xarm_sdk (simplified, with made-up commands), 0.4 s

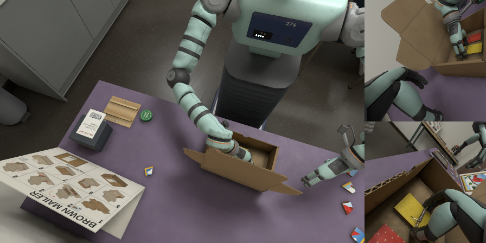R 516 21 15, 0 0 -100, 7 100 0, 41, tips 13 11 104, 18 65 105, 3 65 105. L 524 240 129, 7 -5 -100, -79 60 -8, 59, tips 12 -3 104, 18 -75 105, 4 -75 105. Base. Camera 768 -76 850, -36 -19 -91, -34 94 -6
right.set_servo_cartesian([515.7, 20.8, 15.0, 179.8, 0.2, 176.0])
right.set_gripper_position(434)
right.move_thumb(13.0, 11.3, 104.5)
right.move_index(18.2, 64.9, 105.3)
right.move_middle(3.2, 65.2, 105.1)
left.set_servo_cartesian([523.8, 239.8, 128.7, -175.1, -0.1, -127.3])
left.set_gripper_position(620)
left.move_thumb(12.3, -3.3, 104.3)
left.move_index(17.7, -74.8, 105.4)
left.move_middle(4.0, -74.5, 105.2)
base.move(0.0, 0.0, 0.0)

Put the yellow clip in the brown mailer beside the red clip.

right.set_servo_cartesian([515.5, 20.6, 17.4, 180.0, 0.2, 175.9])
right.set_gripper_position(468)
right.move_thumb(13.1, 10.2, 104.4)
right.move_index(17.7, 67.2, 105.3)
right.move_middle(3.2, 67.3, 105.0)
left.set_servo_cartesian([524.0, 239.8, 128.8, -175.2, 0.0, -127.3])
left.move_thumb(12.5, -4.0, 104.3)
left.move_index(17.7, -74.3, 105.4)
left.move_middle(4.0, -74.4, 105.3)
